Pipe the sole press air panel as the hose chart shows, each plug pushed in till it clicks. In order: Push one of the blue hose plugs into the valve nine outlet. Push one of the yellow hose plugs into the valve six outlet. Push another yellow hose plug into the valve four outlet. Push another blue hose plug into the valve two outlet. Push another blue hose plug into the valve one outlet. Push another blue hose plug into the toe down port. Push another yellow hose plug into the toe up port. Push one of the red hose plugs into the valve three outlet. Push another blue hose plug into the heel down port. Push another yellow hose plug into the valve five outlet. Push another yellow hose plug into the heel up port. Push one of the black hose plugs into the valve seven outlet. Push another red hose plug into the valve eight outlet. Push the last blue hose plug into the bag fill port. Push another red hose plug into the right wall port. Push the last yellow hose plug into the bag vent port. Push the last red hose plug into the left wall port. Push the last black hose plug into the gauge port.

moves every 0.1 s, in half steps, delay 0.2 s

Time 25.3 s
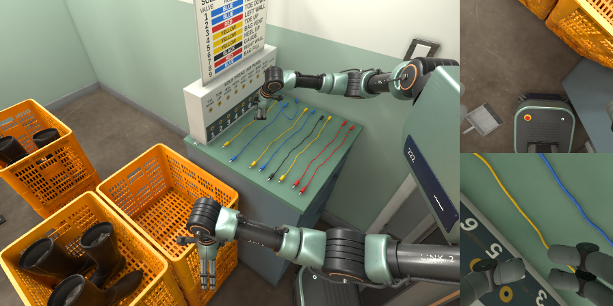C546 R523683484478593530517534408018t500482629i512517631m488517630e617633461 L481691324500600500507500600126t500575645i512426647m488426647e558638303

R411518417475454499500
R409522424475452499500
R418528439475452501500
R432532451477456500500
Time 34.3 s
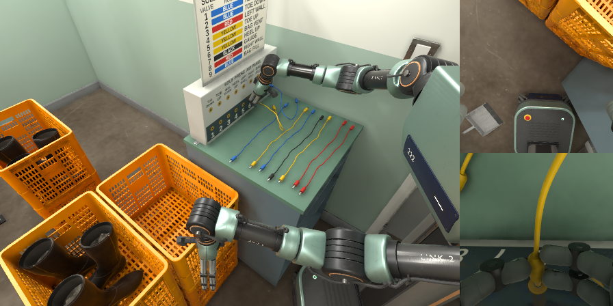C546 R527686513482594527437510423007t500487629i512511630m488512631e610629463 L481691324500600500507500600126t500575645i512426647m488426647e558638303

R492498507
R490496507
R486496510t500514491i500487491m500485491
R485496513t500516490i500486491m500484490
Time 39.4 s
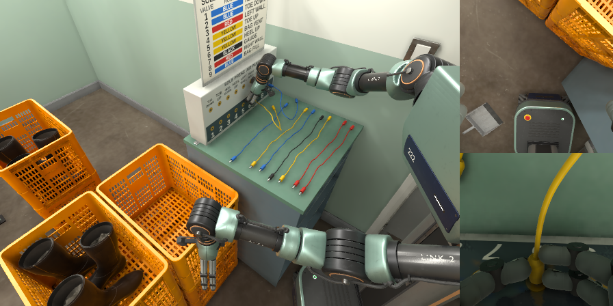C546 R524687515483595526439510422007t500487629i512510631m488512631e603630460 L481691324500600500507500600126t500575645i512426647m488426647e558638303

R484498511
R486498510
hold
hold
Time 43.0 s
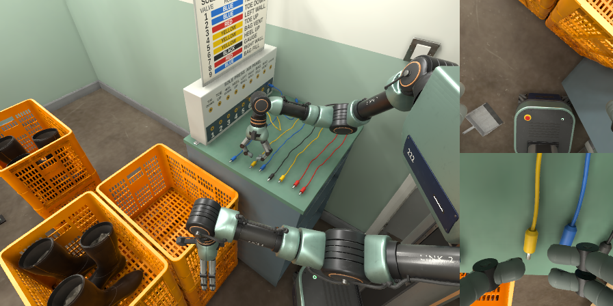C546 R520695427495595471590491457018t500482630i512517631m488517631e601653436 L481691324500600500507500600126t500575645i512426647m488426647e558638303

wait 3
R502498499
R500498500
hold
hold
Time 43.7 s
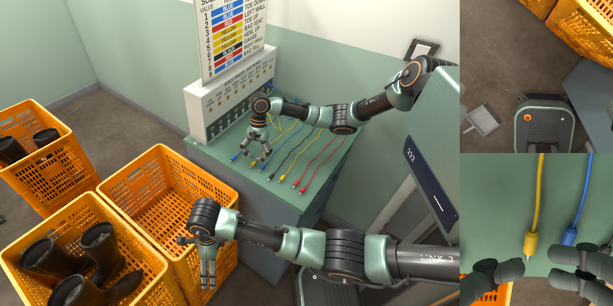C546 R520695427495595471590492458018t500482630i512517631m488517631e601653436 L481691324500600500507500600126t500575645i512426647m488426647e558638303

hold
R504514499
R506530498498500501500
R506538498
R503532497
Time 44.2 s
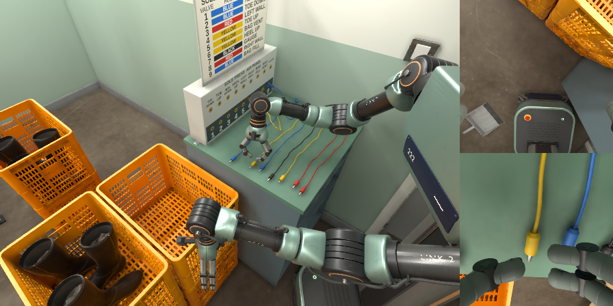C546 R520696427495595471590492458018t500482630i512517631m488517631e601654436 L481691324500600500507500600126t500575645i512426647m488426647e558638303

R503524497
R501516498
R501508498
hold
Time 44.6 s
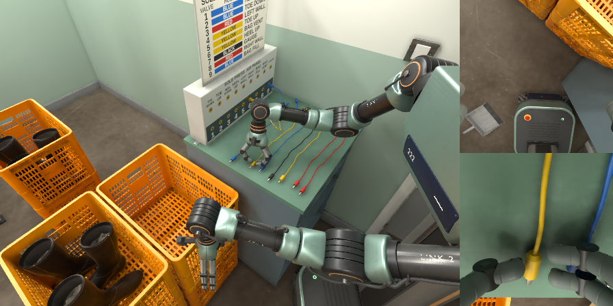C546 R520704427495595470590491458018t500482630i512517631m488517631e602655434 L481691324500600500507500600126t500575645i512426647m488426647e558638303

hold
hold
hold
Rt500505500i500496501m500495500
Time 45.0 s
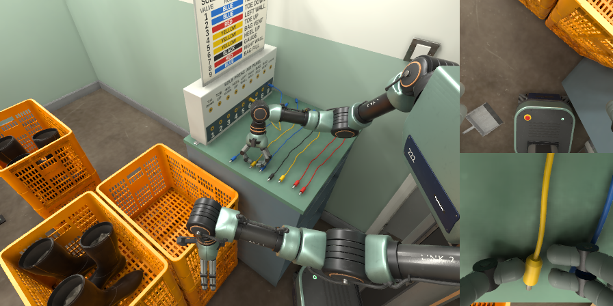C546 R520705427495595470590491458018t500482630i512517630m488517631e602655433 L481691324500600500507500600126t500575645i512426647m488426647e558638303

R502498499
Ri500496501m500495500
Rt500504500i500496501m500495500
Ri500495501m500495500
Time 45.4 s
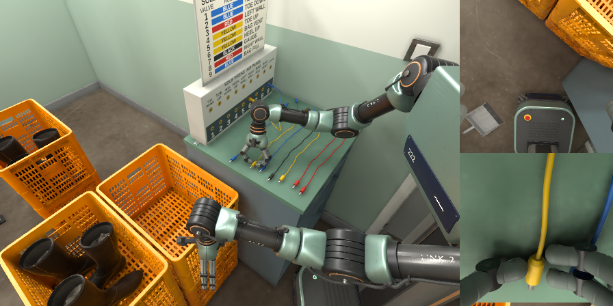C546 R520704427495595470590491458012t500485630i512515630m488514631e602655433 L481691324500600500507500600126t500575645i512426647m488426647e558638303

Rt500498500m500499500
Rt500503498i500497499m500496498
Rt500511492i500492495m500490494
Rt500519487i500487491m500485490
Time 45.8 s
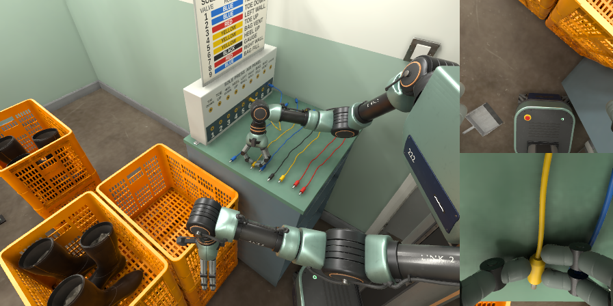C546 R520704427495595470590491458008t500487631i512511631m488511632e602655434 L481691324500600500507500600126t500575645i512426647m488426647e558638303

Rt500520485i500485490m500483489
Rt500518487i500487492m500484490
Rt500516488i500488493m500485491
Rt500518487i500487492m500484490
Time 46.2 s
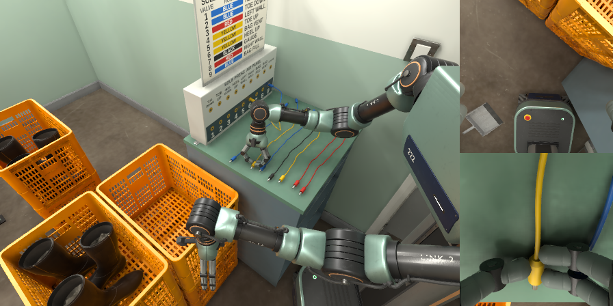C546 R520704427495595470590491458006t500487630i512510630m488511631e602655434 L481691324500600500507500600126t500575645i512426647m488426647e558638303

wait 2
Rt500520485i500485491m500482489
R504492499
R504480501
R504472499500502500500t500519486i500486491
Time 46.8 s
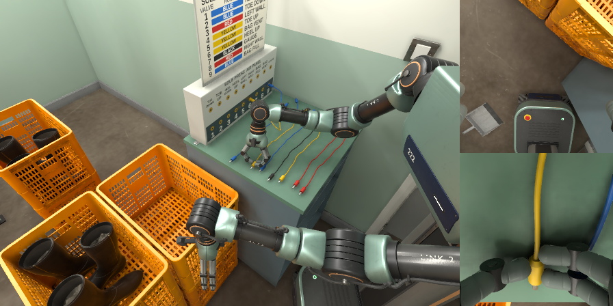C546 R520704427495595470590491458006t500487630i512510630m488511631e602655434 L481691324500600500507500600126t500575645i512426647m488426647e558638303

R503472495500506500500t500516489i500489493m500485492
R502466472501516502500t500515490i500489494m500486492
R500452435502528501500
R499444402502538499500
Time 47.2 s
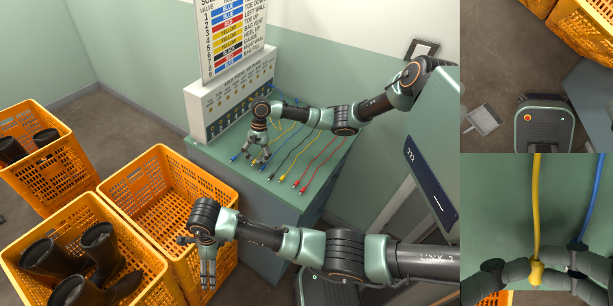C546 R521700427494595470589491455006t500487630i512510630m488511632e602654435 L481691324500600500507500600126t500575645i512426647m488426647e558638303

R496444387502546499500
R496450399502552501500t500516489i500488493m500485491
R494458431502556501500t500518487i500487491m500483490
R495468476502558499500t500515490i500489493m500486492
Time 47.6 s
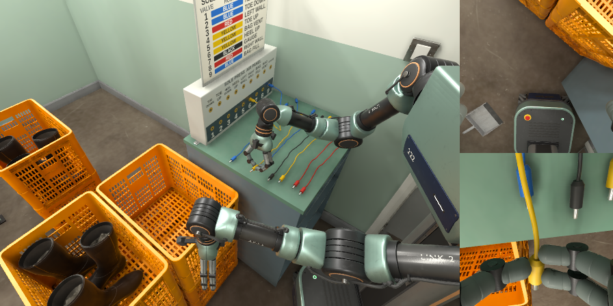C546 R520689408486596475572493431006t500487630i512510631m488511632e603660425 L481691324500600500507500600126t500575645i512426647m488426647e558638303

R495476520502562499500
R496484564502562501500
R497490597504562501500
R498496615504558499500
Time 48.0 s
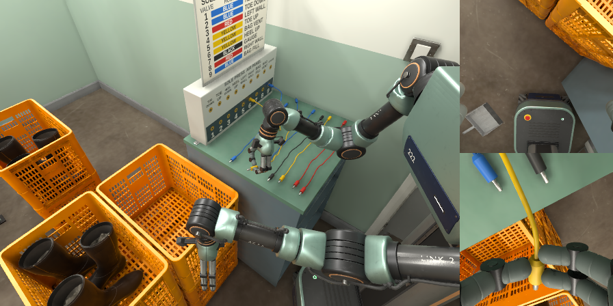C546 R518683406477596485538494408006t500487630i512510631m488511632e603663415 L481691324500600500507500600126t500575645i512426647m488426647e558638303

R498500623502554499500
R499500625502548501500
R499502625502544501500
R497502626502542501500
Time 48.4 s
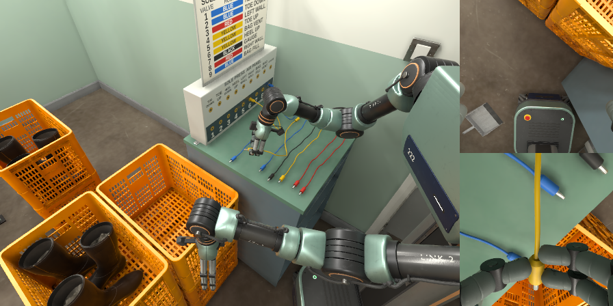C546 R517683430473596497498496400006t500487630i512510631m488511632e607656434 L481691324500600500507500600126t500575645i512426647m488426647e558638303

R497504626502540501500
R495504626504538501500
R495506624504536501500t500516489i500488493m500485491
R493508625502538501500t500518487i500487491m500483490
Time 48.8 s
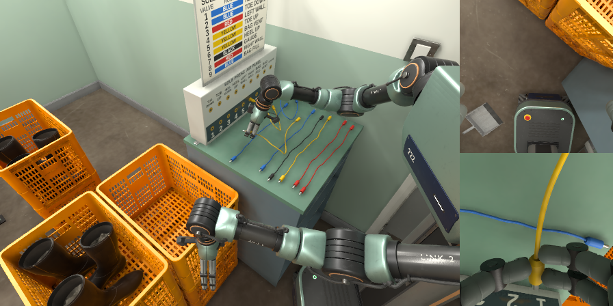C546 R516684457473596506469498405006t500487630i512510631m488511632e610645450 L481691324500600500507500600126t500575645i512426647m488426647e558638303

R490508622502538501500t500520486i500485491m500482489
R489508599504532501500t500520485i500485490m500481488
R491506561504522501500
R494502523502512501500i500484490
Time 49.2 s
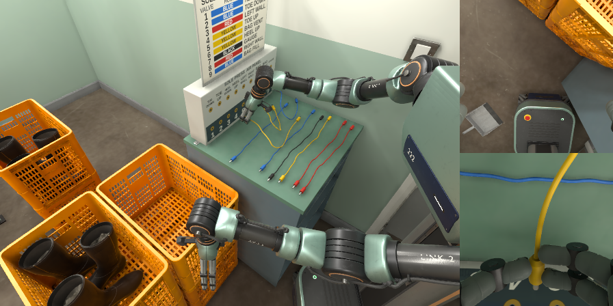C546 R514686483476596514445499417006t500488630i512510631m488511632e606638455 L481691324500600500507500600126t500575645i512426647m488426647e558638303

Rt500519486i500485491m500482489
Rt500516489i500488493m500484491
Ri500489493m500485492
R501498498
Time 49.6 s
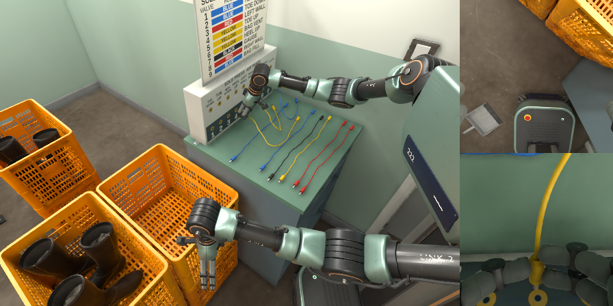C546 R513687489477596517439499421006t500488630i512510631m488511632e602638454 L481691324500600500507500600126t500575645i512426647m488426647e558638303

hold
hold
hold
hold
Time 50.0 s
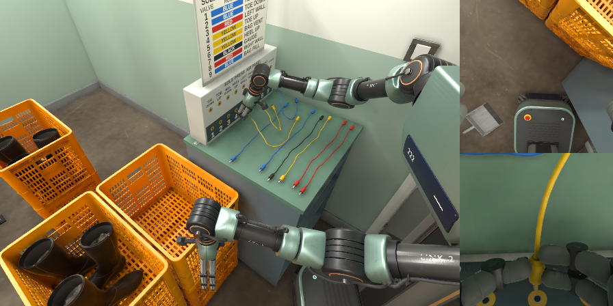C546 R512687489477596517439500421006t500488630i512510631m488511632e602638454 L481691324500600500507500600126t500575645i512426647m488426647e558638303

hold
hold
hold
R493492506499496496500
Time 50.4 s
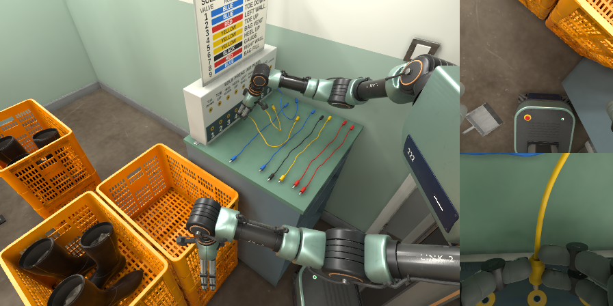C546 R512687488477596517439500421006t500488630i512510631m488511632e602638454 L481691324500600500507500600126t500575645i512426647m488426647e558638303

R487488512496490495500
R484490511
R490498507
R493502504
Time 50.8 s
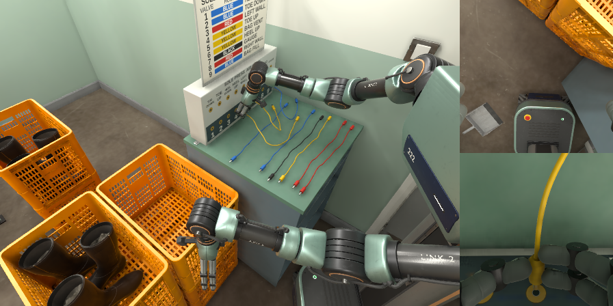C546 R511686490478596515442500418006t500488630i512510631m488511632e599637453 L481691324500600500507500600126t500575645i512426647m488426647e558638303

R495502504
R493500506
R492498507
R490496507
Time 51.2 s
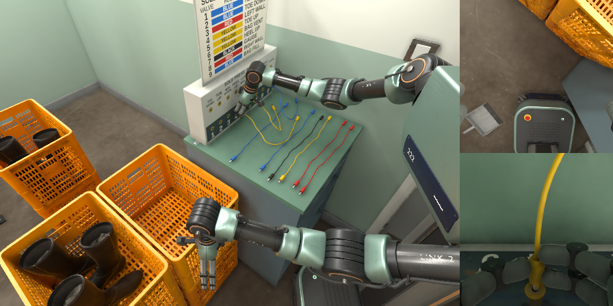C546 R509687492478597515442499418006t500488630i512510631m488511632e595637452 L481691324500600500507500600126t500575645i512426647m488426647e558638303

R488496508t500517488i500487491m500483490
R484498511t500519486i500486490m500482489
R484498511t500521484i500484489m500480487
R485496513
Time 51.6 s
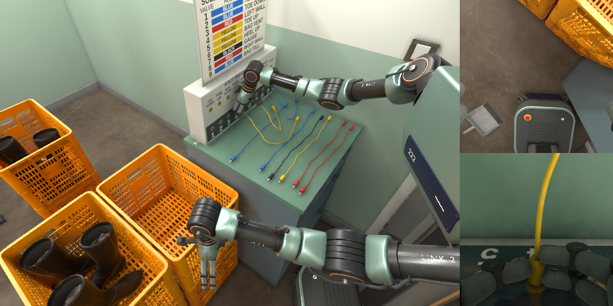C546 R507687493479597515442500418006t500488630i512510631m488511632e592636451 L481691324500600500507500600126t500575645i512426647m488426647e558638303

R483496513m500480488
R484498511
hold
hold
